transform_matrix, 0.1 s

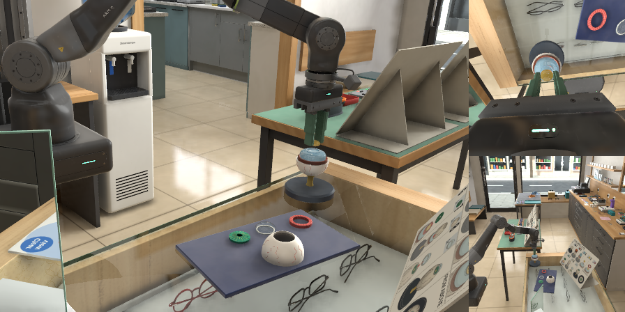R 567 413 935, 0 0 -100, 0 -100 0, 25. Camera 1195 -416 1264, -69 64 -35, 67 74 4
matrix: 1.000 0.001 0.001 0.567 0.001 -1.000 0.000 0.413 0.001 0.000 -1.000 0.935; gripper: 0.025

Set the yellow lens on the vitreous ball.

matrix: 1.000 0.000 0.000 0.567 0.000 -1.000 0.001 0.413 0.000 -0.001 -1.000 0.927; gripper: 0.022
